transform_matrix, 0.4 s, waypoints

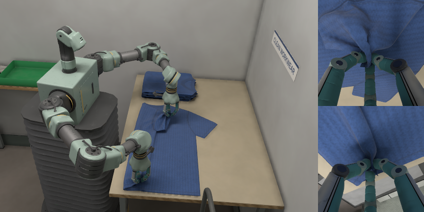R 423 -217 835, 0 0 -100, 63 -77 0, 4, tips 0 -8 147, 7 6 148, -11 5 147. L 467 255 875, 0 0 -100, -49 87 0, 4, tips 0 6 147, 10 -8 147, -8 -7 147. Base. Camera 680 -1142 1936, -16 80 -58, 97 22 4
right matrix: 0.774 0.633 -0.004 0.423 0.633 -0.774 0.000 -0.217 -0.003 -0.003 -1.000 0.835; gripper: 0.004; thumb: 0.000 -0.008 0.147; index: 0.007 0.006 0.148; middle: -0.011 0.005 0.147
left matrix: -0.871 -0.491 0.001 0.467 -0.491 0.871 0.001 0.255 -0.002 0.000 -1.000 0.875; gripper: 0.004; thumb: 0.000 0.006 0.147; index: 0.010 -0.008 0.147; middle: -0.008 -0.007 0.147
base: 0.000 0.000 0.000

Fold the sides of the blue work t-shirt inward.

right matrix: 0.774 0.633 -0.001 0.417 0.633 -0.774 -0.002 -0.217 -0.002 0.001 -1.000 0.847; gripper: 0.033; thumb: 0.000 0.019 0.129; index: -0.026 -0.014 0.117; middle: 0.021 -0.013 0.120
left matrix: -0.869 -0.495 0.000 0.458 -0.495 0.869 -0.003 0.254 0.002 -0.003 -1.000 0.884; gripper: 0.033; thumb: 0.000 -0.023 0.127; index: -0.021 0.013 0.119; middle: 0.023 0.013 0.119
